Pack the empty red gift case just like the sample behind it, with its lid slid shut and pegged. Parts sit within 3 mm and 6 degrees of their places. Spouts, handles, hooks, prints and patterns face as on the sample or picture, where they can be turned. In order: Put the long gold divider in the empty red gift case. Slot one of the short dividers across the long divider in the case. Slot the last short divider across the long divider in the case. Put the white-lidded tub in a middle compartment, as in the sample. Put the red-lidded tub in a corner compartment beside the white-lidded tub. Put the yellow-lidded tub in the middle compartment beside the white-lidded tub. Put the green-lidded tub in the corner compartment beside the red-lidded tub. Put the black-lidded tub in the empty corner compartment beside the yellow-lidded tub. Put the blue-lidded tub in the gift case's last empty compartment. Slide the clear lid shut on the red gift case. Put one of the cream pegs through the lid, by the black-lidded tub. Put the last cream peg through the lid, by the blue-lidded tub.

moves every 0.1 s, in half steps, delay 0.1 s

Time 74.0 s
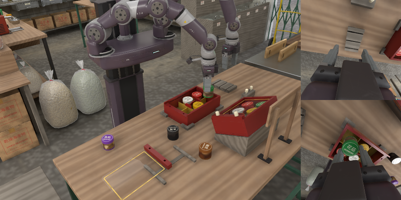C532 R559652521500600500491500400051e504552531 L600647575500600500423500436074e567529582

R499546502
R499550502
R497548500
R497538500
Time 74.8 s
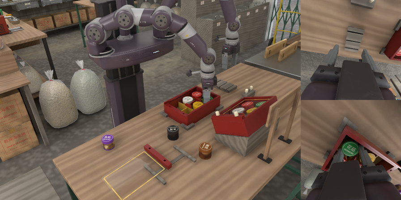C532 R559668521500600500491500400051e507565531 L600647575500600500423500436074e567529582

hold
R497502500500500500510
R497502500500500500506
hold
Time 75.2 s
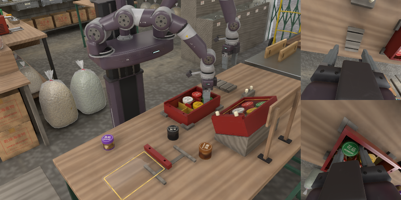C532 R559669521500600500491500400060e508566531 L600647575500600500423500436074e567529582

hold
R497494500
R496482502
R496466502
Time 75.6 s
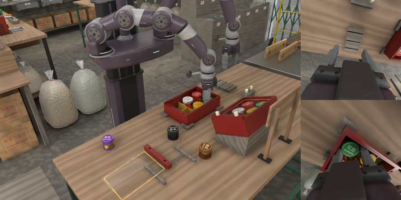C532 R559668521500600500491500400057e508566531 L600647575500600500423500436074e567529582

R496448499
R493438492500498500500
R476454475500490500500
R458478456500480500500
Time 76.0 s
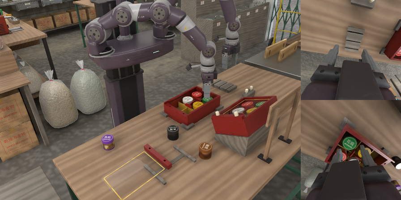C532 R558657520501600500493500400057e506558531 L600647575500600500423500436074e567529582

R439492435500470500500
R426496418499462502517
R421498412499458502500
R419498411499458502500
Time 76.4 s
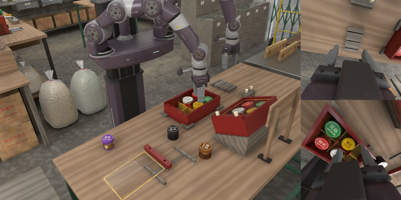C532 R545656504501600500517500401072e500550522 L600647575500600500423500436074e567529582

R419498411499458502500
R419498408500458500500
R417500410500460500500
R421500412499460502500
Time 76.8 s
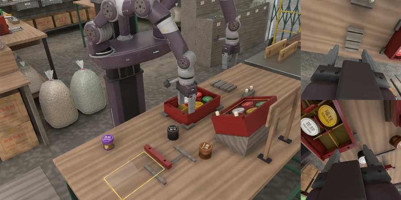C532 R528656485501600500546500411074e491546510 L600647575500600500423500436074e568529582

R432500423499464502500
R445502440499472502500
R466510465499484502500
R485516484
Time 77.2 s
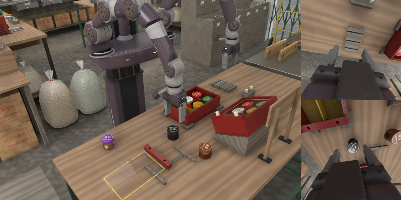C532 R515657470500600501566500425074e483545499 L600647575500600500423500436074e568529582

R494514495497498500500
R496508499
R497502500
hold
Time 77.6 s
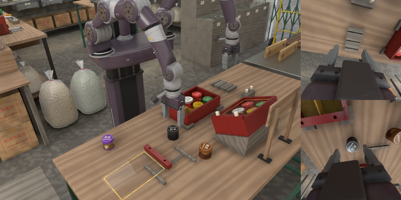C532 R514660469500600500567500426074e483547498 L600647575500600500423500436074e568529582

hold
R498512499
R501526498500498500500
R501536498
R498538499
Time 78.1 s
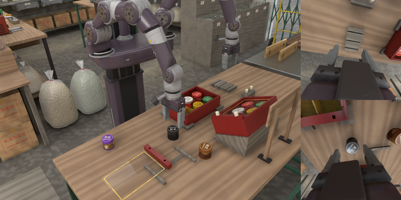C532 R514663468500600500568500426074e484550497 L600647575500600500423500436074e568529582

R498532499
R497522500
R497512500
R496508502
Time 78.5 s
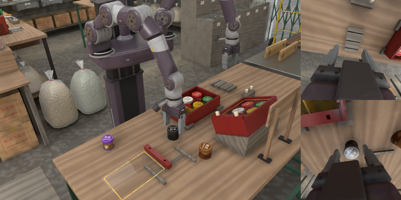C532 R514670468500600500568500427074e485556495 L600647575500600500423500436074e568529582

hold
hold
R498498499501500498473
hold
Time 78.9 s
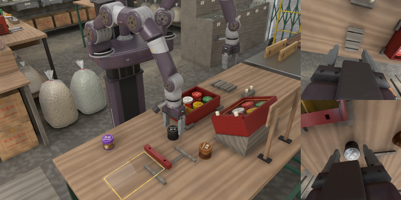C532 R514671468500600500568500427074e485557495 L600647575500600500423500436074e568529582

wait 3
R497498500500500500495
hold
hold
R499484502
R499466502
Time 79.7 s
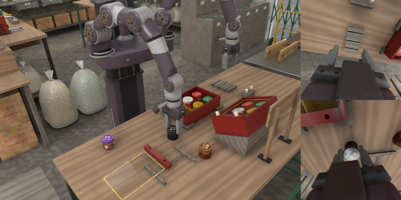C532 R514671468500600500568500427050e485557495 L600647575500600500423500436074e568529582

R497438500
R498414503500498500500
R505412514500490500500
R515426531502482501500
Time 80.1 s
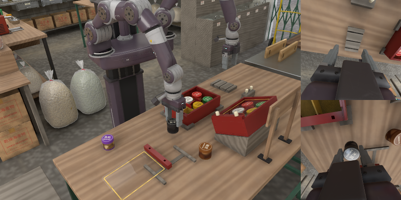C532 R514659468501600500568499427050e483547498 L600647575500600500423500436074e568529582

R533454556502464501500
R548480580502448501500
R555494595500440500500
R557498599501438498500
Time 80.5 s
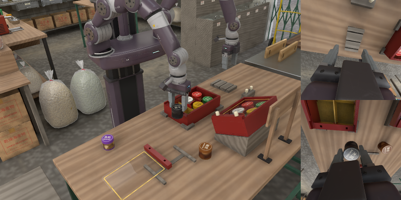C532 R521648479500600500584500446050e485539506 L600647575500600500423500436074e568529582

R549500588501444498500
R538500570501454498500
R524506542503472500500
R510510520503488500500
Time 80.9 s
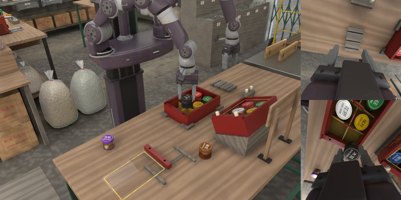C532 R533648498500600499599500485050e491539517 L600647575500600500423500436074e568529582

R502510507501496498500
R498504503498498499500
R498500503
hold
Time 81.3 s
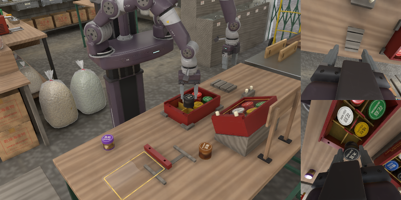C532 R534651500500600500600500491050e493541518 L600647575500600500423500436074e567529582

hold
hold
hold
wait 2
R496510499
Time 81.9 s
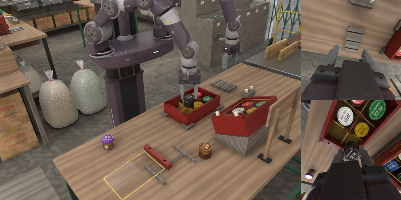C532 R535651500500600500600500491050e493541519 L600647575500600500423500436074e568529582

R496522499
R497536498
R498546499
R497550500
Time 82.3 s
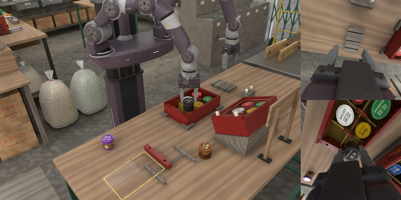C532 R534657500500600500600500491050e494544518 L600647575500600500423500436074e567529582

R497548500
R496540502
R497528500
R496520502
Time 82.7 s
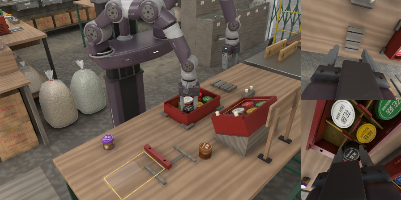C532 R534667500500600500600500491050e497552516 L600647575500600500423500436074e567529582

R497514500
hold
hold
R497502500500500500510 L499500487498500499486
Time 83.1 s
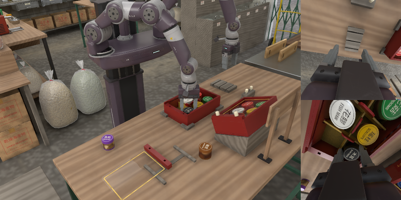C532 R534669500500600500600500491050e498555516 L600647575500600500423500436074e567529582

R497498500500500500506 L501502471498502499500
R497484500 L503506445500504500500
R500466500 L506512420500506500500
R497446498501504498500 L509514403500508500500
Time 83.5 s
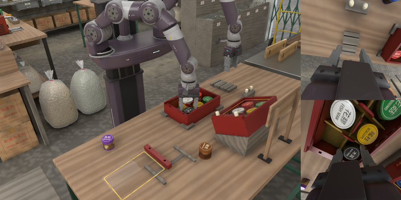C532 R534667500500600500600500491056e498554516 L601649566500600500422500438060e568531578

R494434495500512500500 L509514393500508500500
R487452483502540501500 L507514389498508499500
R480478473502570501500 L510514388498508499500
R474492464502586501500 L510514388498508499500
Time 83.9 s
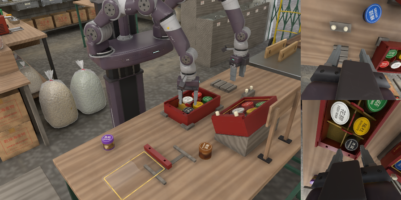C532 R533657497501600501595500470056e494545516 L604652543500600500418500443060e568538564

R474498461500590500487 L509514390498510499500
R474498461500590500500 L508516404497508500500
R476498462500590500500 L507516426497506500500
R474498464500590500500 L504516458
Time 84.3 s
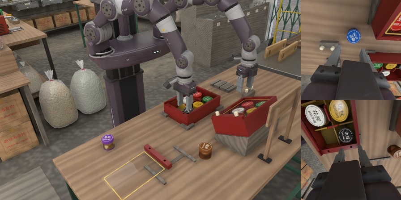C532 R528656489501600501555500417043e491544511 L607656521500600501415500448060e568548551

R474498464502592501500 L499516484
R474498464503592500500 L498512496
R476498462500590500500 L498506499
R474498461502590501500
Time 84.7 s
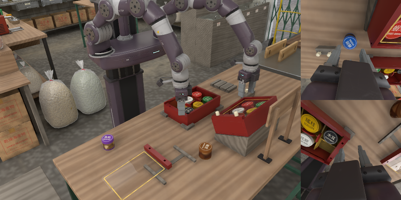C532 R523656481502600501490502401043e487544506 L607659517500600500414500448060e569553548

R474498461502590501500
R474500461502592501500
R476500462502592501500
R476498462502590501500
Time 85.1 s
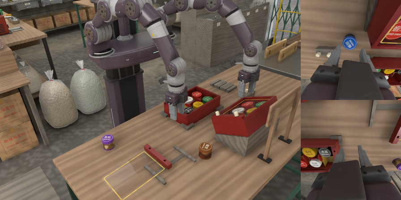C532 R518656472502600502429503430043e484545501 L607660517500600500414500448060e569554548

R476496462502590501500 L497498500
R476498462502590501500
R474500461502592501500
R473498463502592501500
